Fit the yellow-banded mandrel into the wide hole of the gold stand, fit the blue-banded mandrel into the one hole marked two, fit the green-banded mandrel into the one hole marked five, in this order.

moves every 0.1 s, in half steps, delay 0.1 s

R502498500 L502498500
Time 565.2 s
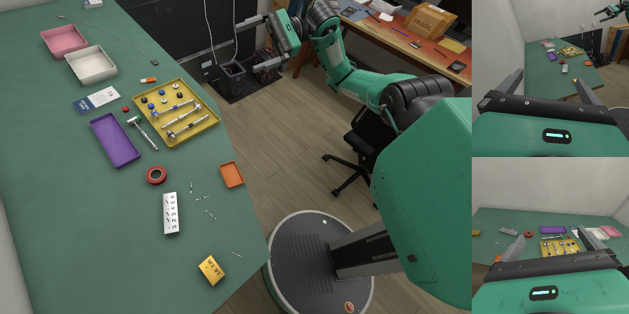C557 R511580381409521465460462583110e618635432 L491590183457514589587533537110e588639145

R500500496
R493504489
R483512474500502498500
R471520457497504494500
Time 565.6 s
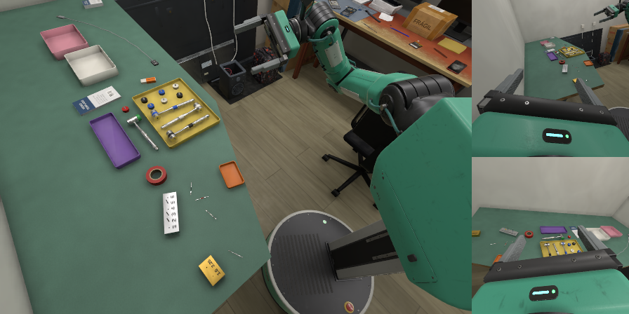C557 R509582379409522466460462583110e616633433 L491590183457514589587533537110e587639145

R459526443495506493500
R450530434495506491489
R452530433495506491500
R463526442495506493500
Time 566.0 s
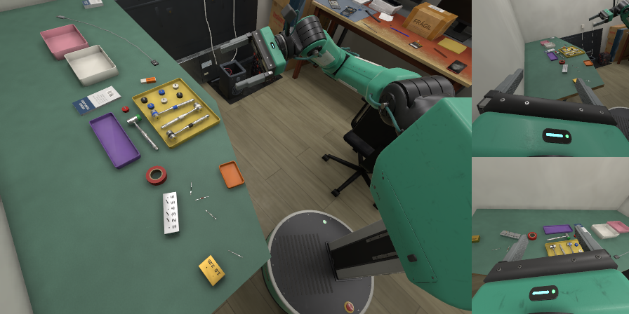C557 R499588366409527469461468586099e607619440 L491590183457514589587533537110e587639145

R469524447495506493487
R475520457497504492500
R480516470497504494500e456442505
R487512475497504494500e452514490
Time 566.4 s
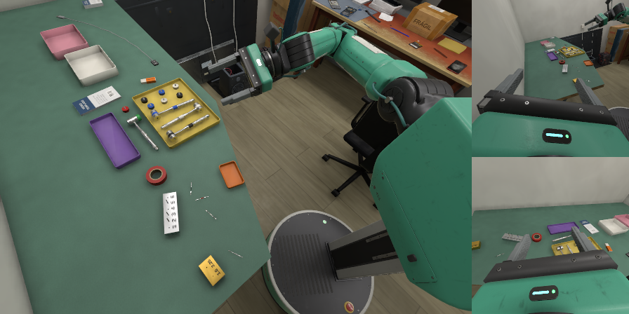C557 R493593356409531472463472589086e597602443 L491590183457514589587533537110e588639145

R489512475495502495500 L502498502
R487512473497502494500
R484516470497504494486
R478524452495506491500
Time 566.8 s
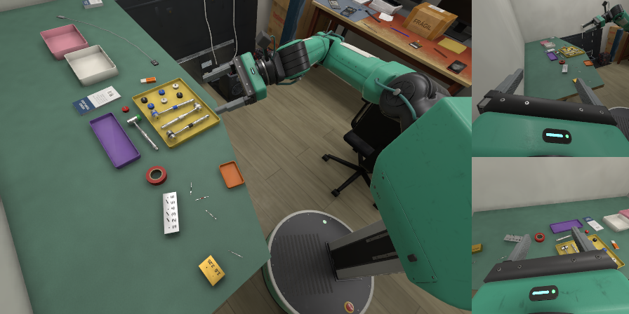C557 R490596351410534473464476590073e585613438 L491590183457514589587533537110e588639145

R470534433494508487483
R468540419492508485500
R472540415492510485485
R477540414492510485500
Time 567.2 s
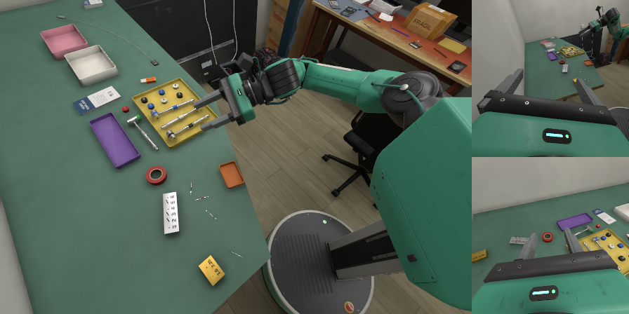C557 R483604336412542476468484593041e564630420 L490590183457514589587533537110e588639145

R479540414492510487486
R482542418492508487500
R484544417494508487488
R482548420494508487500
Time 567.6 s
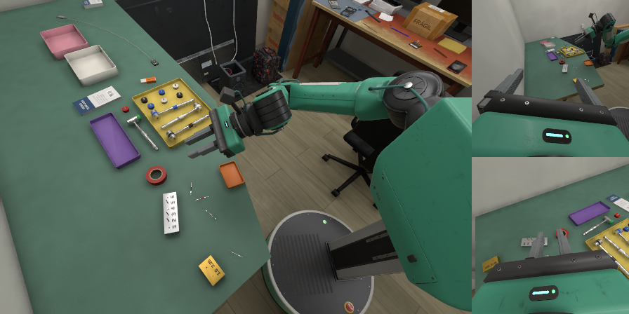C557 R478613318415549480472492596015e550639401 L491590183457514589587533537110e588639145

R480550420492508487493
R479554424493508489500e469522427
R475558428495506491500e470502449
R468562439497504492500e467474480
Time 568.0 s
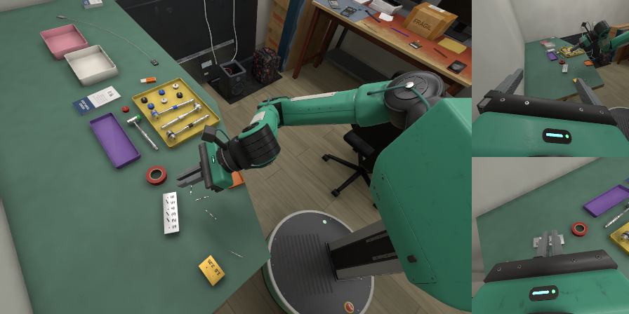C557 R473625301419556482478498597006e542643386 L491590183457513589587533537110e588639145

R464562452498504496500e466456498
R466558466498502498500e473458507
R471548479e479464509
R481532492e487474510
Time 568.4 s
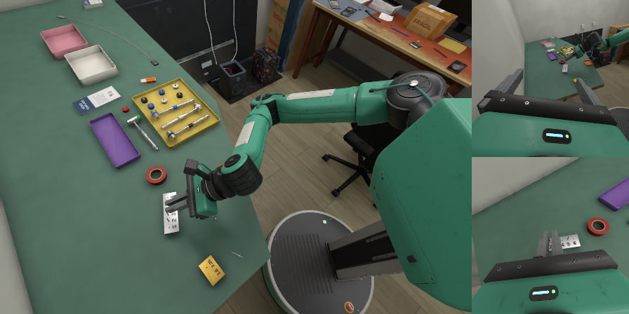C557 R466637292420557483479500598006e536635386 L491590183457513589587533537110e588639145

R488520499e493484507
R494510503e498492504
hold
hold
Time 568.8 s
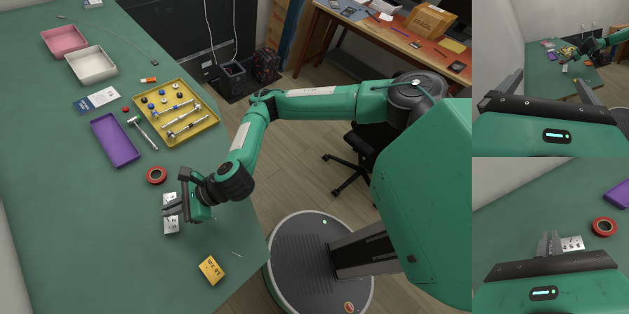C557 R464640292420557483479500598006e536633387 L491590183457513589587533537110e588639145

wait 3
R504496503
hold
R502496502
hold
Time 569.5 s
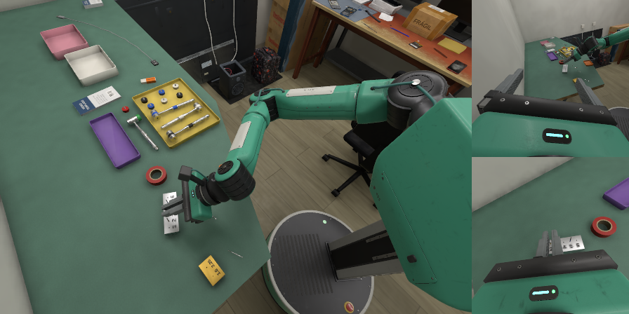C557 R464640292420557483479500598006e536633387 L491590183457513589587533537110e588639145

hold
hold
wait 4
R502506500e496492502
R504514498e493484505
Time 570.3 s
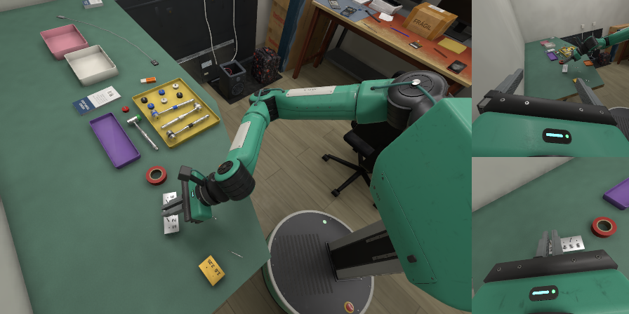C557 R464640292420557483479500598006e535632387 L491590183457513589587533537110e588639145

R503520496e489478505
R501524494e487474506
R502524496e487470508
R502526500e489468507
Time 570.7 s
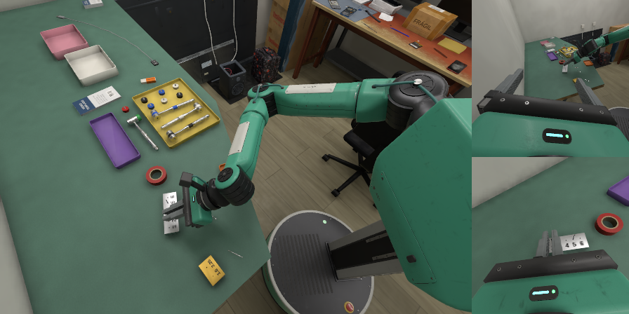C557 R464645290420557483479500598006e533627388 L491590183457513589587533537110e588639145

R502526502e489468507
R500526502e487464508
R502524502e487464506
R502518504e488468503
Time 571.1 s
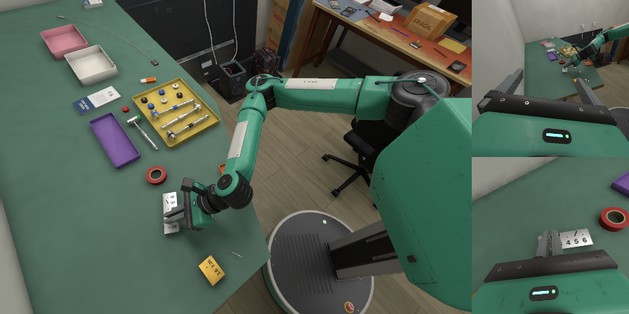C557 R464651290420557483479500598006e530620390 L491590183457513589587533537110e588639145

R502510504e492480501
hold
hold
hold
R502498502500500500493
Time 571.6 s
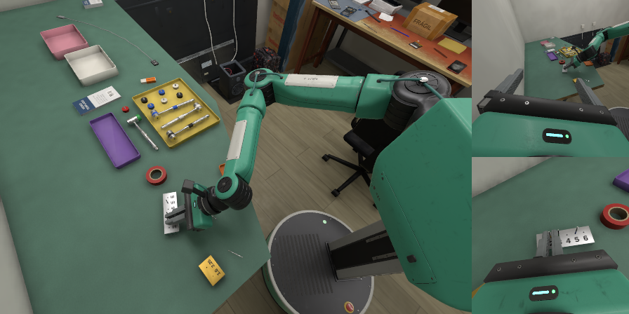C557 R464653290420557483479500598006e530617390 L491590183457513589587533537110e588639145

hold
hold
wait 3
R502494502
R502488502
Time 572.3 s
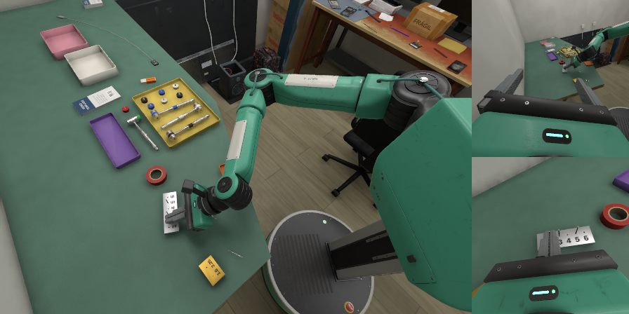C557 R464653290420557483479500598001e529617390 L491590183457513589587533537110e588639145

R502482502
R502478502
R500474502
R502470500
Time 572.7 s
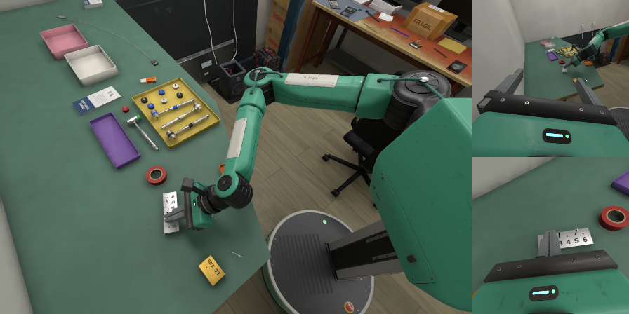C557 R464649290420558483479500598001e529615391 L491590183457513589587533537110e588639145

R515470490
R529472474
R547482454
R563492438e479510446
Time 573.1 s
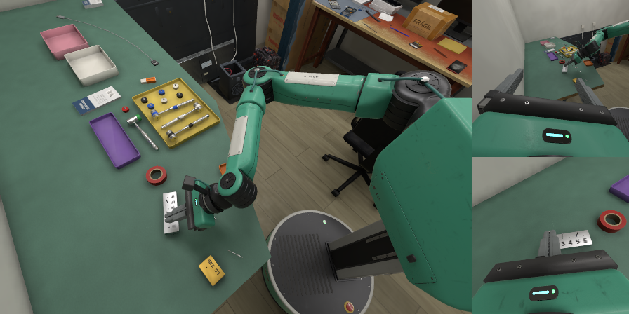C557 R468644287420557483479500598001e527615387 L491590183457513589587533537110e588639145

R570498431e478514436
R572498431e479514430
R570500433e477504428
R567500435e477492428
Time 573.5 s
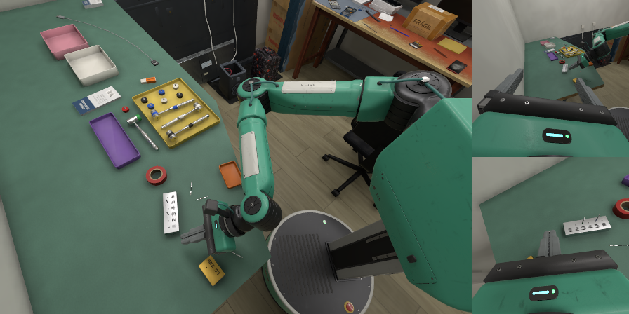C557 R482644272420557483479500598001e522617373 L491590183457513589587533537110e588639145

R552508449e481486440
R538516465e487486455
R520520485e491488477
R508514497e495490493
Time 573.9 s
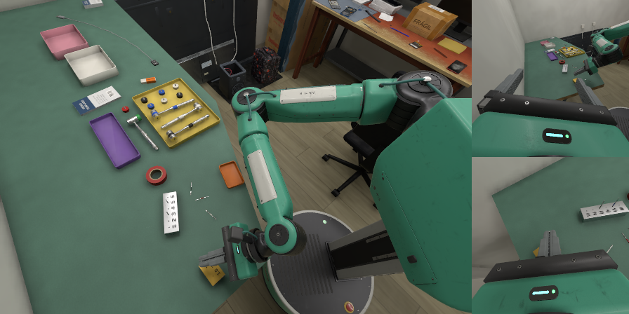C557 R492646262420557483479500598001e519614363 L491590183457513589587533537110e588639145

R502510502e498494498
hold
R502498502
hold
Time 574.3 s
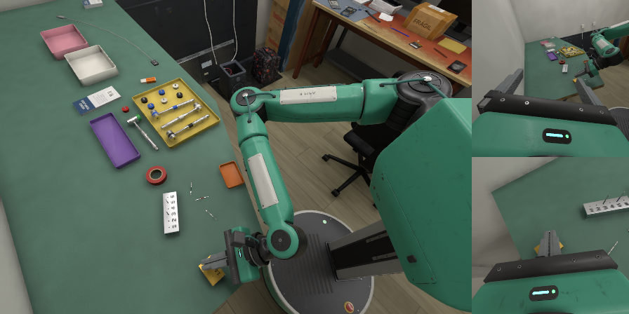C557 R492648262420558483479500598001e519613363 L491590183457513589587533537110e588639145

hold
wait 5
R506498499
R510500499
R508502499
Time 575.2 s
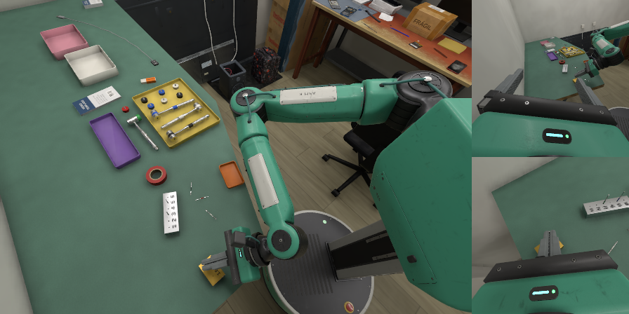C557 R493648262420558483479500598001e519614362 L491590183457513589587533537110e588639145

R504502500e498494496
R502502502e498492496
R502502502e498494498
Re498492496
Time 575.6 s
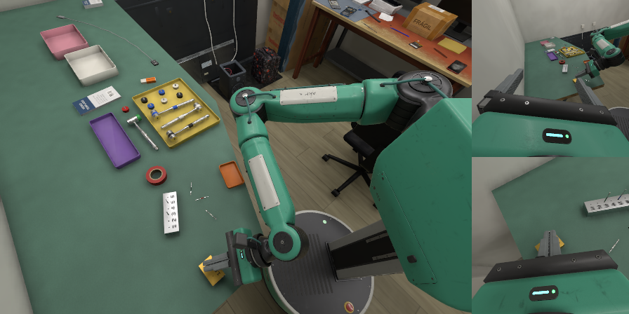C557 R493649261420558483479500598001e518613362 L491590183457513589587533537110e588639145

R502500502e495484495
Re494478497
R502500502e494478497
R500502502e493476495
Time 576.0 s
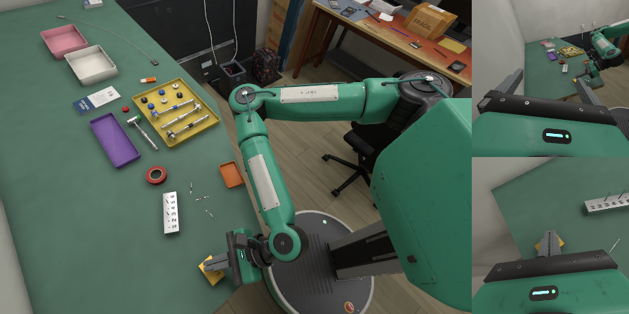C557 R493649261420558483479500598001e517609361 L491590183457513589587533537110e588639145

R502504502e495482495
Re498490496
R500500502
hold
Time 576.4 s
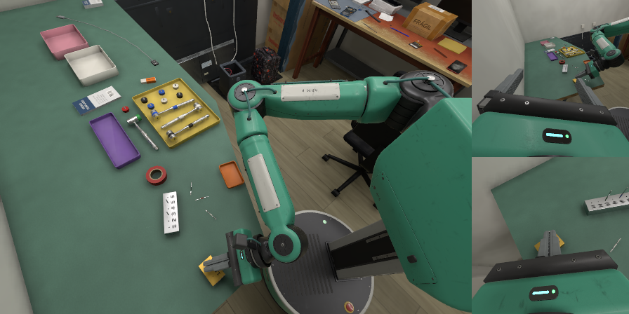C557 R493650261420558483479500598001e516606361 L491590183457513589587533537110e588639145

hold
R502502502
R502508502
R502512502
R502510504
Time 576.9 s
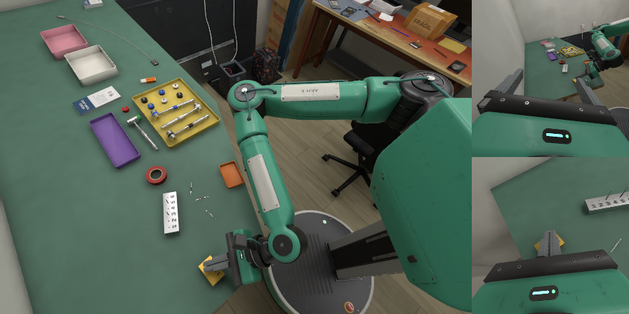C557 R493651261420558483479500598001e517607361 L491590183457513589587533537110e588639145

R502508504e498494498
R500504502e495484495
R500502502
hold
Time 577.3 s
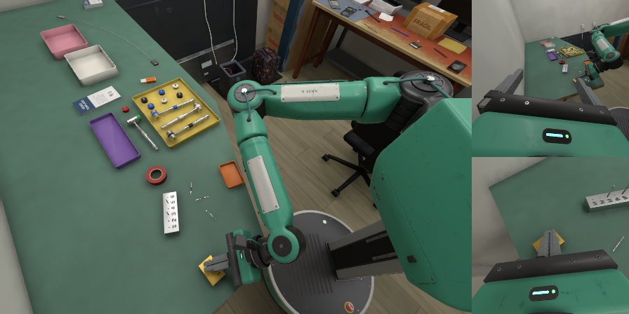C557 R493653261420558483479500598001e516605360 L491590183457513589587533537110e588639145

hold
R500500502500500500510
R500500502500500500507
hold
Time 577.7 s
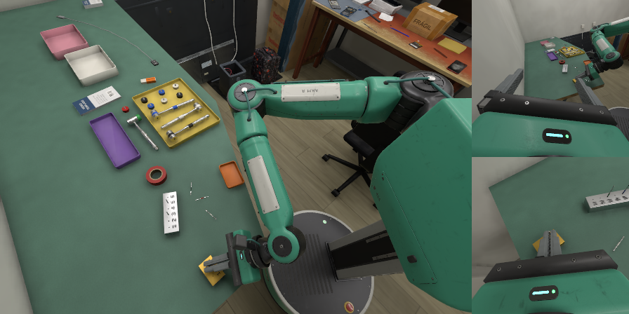C557 R493653261420557483479500598006e516605360 L491590183457513589587533537110e588639145

hold
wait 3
R502488502
R502478502
R502464502
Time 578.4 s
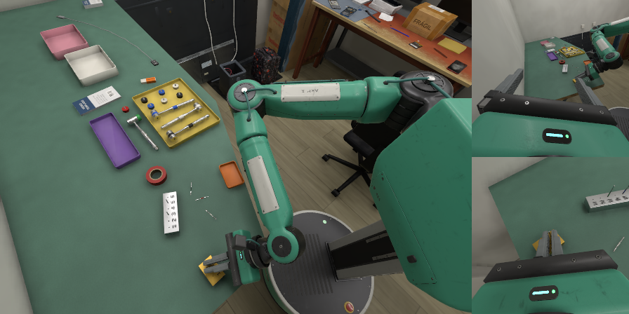C557 R493652261420557483479500598006e516604360 L491590183457513589587533537110e588639145

R500456504
R494448515
R482446530e500462532
R464462553e507466556
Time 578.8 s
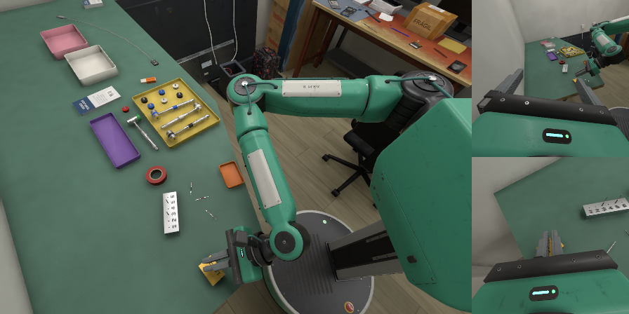C557 R492643263420557483479500598006e516598364 L491590183457513589587533537110e588639145

R450484571e515480577
R441498582e523488586
R440498584e526488585
R441498582e530490579
